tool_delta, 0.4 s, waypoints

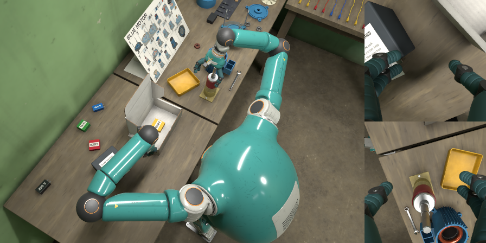R 165 1084 796, -20 97 -11, -76 -8 65, 97, tips 0 -58 146, 12 57 146, -12 57 147. L -127 1174 443, -22 97 4, 95 21 23, 69, tips 0 44 145, 12 -42 146, -12 -43 147. Base. Camera 2086, 4 89 46, 100 -5 0

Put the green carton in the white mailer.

R500500500500500500499t500500500i500500501m500500500 L589393541503509458501t500500500i500499500m500499500 B500500500
